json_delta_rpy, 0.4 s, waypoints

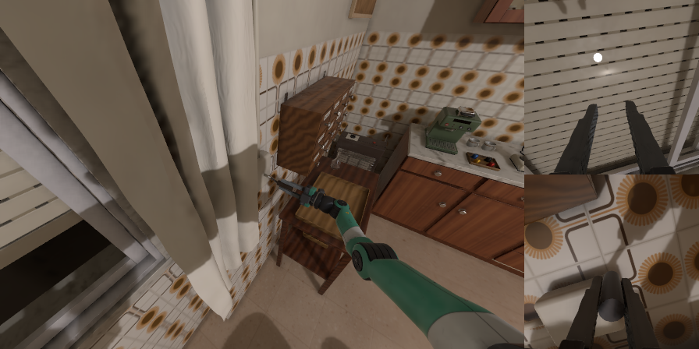R 484 -566 1035, 100 2 0, -1 40 -92, 24. L 530 350 1376, 93 21 31, -22 97 0, 36. Base. Head -55 42. Camera 248 -70 1580, 43 -61 -67, -82 -57 0

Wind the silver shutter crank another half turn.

{"right": {"position": {"x": -2.7, "y": 66.5, "z": -26.0}, "rotation": {"roll": 20.5, "pitch": 0.1, "yaw": 0.5}, "grip": 0.00}, "left": {"position": {"x": -0.5, "y": 2.4, "z": 0.4}, "rotation": {"roll": -0.1, "pitch": 0.2, "yaw": 0.0}}, "base": {"forward": 0.0, "left": 0.2, "turn_left": 0.0}, "head": {"pan": 0.1, "tilt": 0.0}}
